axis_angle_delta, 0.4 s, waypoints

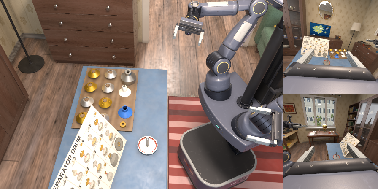R 282 -217 407, 61 79 -7, 79 -60 12, 110. L 299 288 412, 77 -64 -7, -63 -77 8, 110. Base. Camera 854 602 1213, -24 -58 -78, -92 38 0

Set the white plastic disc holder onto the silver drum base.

right position: 0.1 0.1 0.0
left position: 0.1 0.1 -0.1
base: 4.9 4.0 1.5
